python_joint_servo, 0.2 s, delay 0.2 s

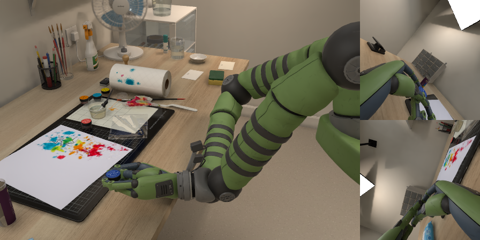R joints 74 100 52 110 -58 -75 33, 675 -315 110, 89 33 31, 35 -93 -3, 14, tips 16 24 147, 14 68 144, 7 37 68. L joints -45 85 -10 84 22 -65 59, 673 -323 123, 49 -84 -23, -87 -45 -19, 17, tips 16 -21 148, 13 -68 144, 6 -37 67. Torso joints 475. Camera 821 330 646, -37 -78 -50, -90 43 1
right.servo_j([1.285, 1.749, 0.909, 1.912, -1.019, -1.309, 0.569])
right.gripper.move(0.014)
right.move_thumb(0.016, 0.024, 0.147)
right.move_index(0.014, 0.068, 0.144)
right.move_middle(0.007, 0.037, 0.068)
left.servo_j([-0.783, 1.479, -0.171, 1.473, 0.386, -1.135, 1.038])
left.gripper.move(0.017)
left.move_thumb(0.016, -0.021, 0.148)
left.move_index(0.013, -0.068, 0.144)
left.move_middle(0.006, -0.037, 0.067)
torso.move(0.475)

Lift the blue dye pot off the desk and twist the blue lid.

right.servo_j([1.217, 1.850, 0.921, 1.832, -1.058, -1.497, 0.608])
right.gripper.move(0.000)
right.move_thumb(0.014, 0.035, 0.147)
right.move_index(0.017, 0.050, 0.138)
right.move_middle(0.007, 0.037, 0.067)
left.servo_j([-0.856, 1.490, -0.140, 1.415, 0.715, -1.130, 0.781])
left.gripper.move(0.001)
left.move_thumb(0.017, -0.052, 0.145)
left.move_index(0.018, -0.034, 0.130)
left.move_middle(0.007, -0.036, 0.067)
